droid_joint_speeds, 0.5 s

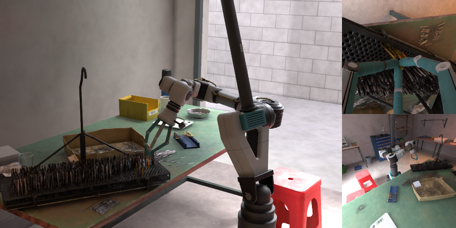R joints 115 -6 -73 108 -99 81 -136, 356 309 167, 16 49 -86, 28 81 51, 1, tips 0 -6 199, 7 3 199, -7 3 199. Torso joints 134. Base. Camera -1056 1460 843, 71 -65 -27, -67 -74 1

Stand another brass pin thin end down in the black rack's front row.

[-0.01, 0.00, -0.02, 0.01, -0.02, -0.01, 0.01, 1.00, 0.000, 0.000, 0.000, 0.000, 0.000, 0.000, 0.000, 0.000, 0.000, 0.000, 0.000, 0.000, 0.000]
